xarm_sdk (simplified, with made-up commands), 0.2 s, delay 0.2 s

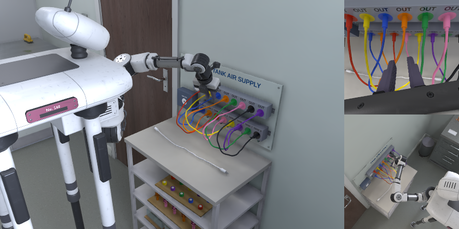R 754 -64 316, 50 12 -86, 25 -97 1, 22. Base. Camera -256 -932 924, 59 66 -47, 75 -66 0
arm.set_servo_cartesian([754.3, -64.2, 315.7, 179.5, -30.7, 15.0])
arm.set_gripper_position(170)
base.move(0.0, 0.0, 0.0)

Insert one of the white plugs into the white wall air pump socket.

arm.set_servo_cartesian([690.9, 18.4, 317.8, 179.7, -30.4, 27.7])
base.move(0.1, 0.0, 0.0)
